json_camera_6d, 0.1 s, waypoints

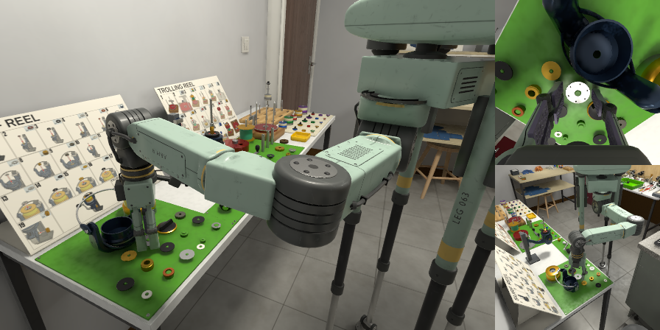R -222 154 646, -1 91 41, -27 -39 88, 49. Base. Camera 431, 1 -91 -41
{"arm": {"position": [-0.222, 0.154, 0.646], "rotation": [-0.962, 0.103, -0.252, -0.272, -0.394, 0.878], "gripper": 0.049}, "base": [0.000, 0.000, 0.000]}

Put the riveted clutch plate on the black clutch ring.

{"arm": {"position": [-0.222, 0.156, 0.647], "rotation": [-0.962, 0.103, -0.253, -0.273, -0.395, 0.877], "gripper": 0.049}, "base": [0.000, 0.001, 0.000]}
